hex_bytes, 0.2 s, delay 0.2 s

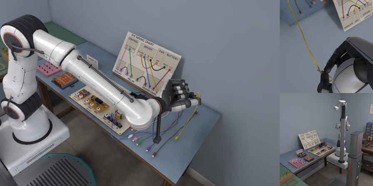R 293 511 580, 98 -14 16, -9 41 91, 0, tips 28 54 155, 26 77 157, 10 64 89, -14 62 79, -32 59 72. Base. Camera 1719, 7 66 74, 99 -11 0

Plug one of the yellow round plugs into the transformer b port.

800800800800800800FFE7F17B58337EA8418338008007F28028047EE800800800800800800
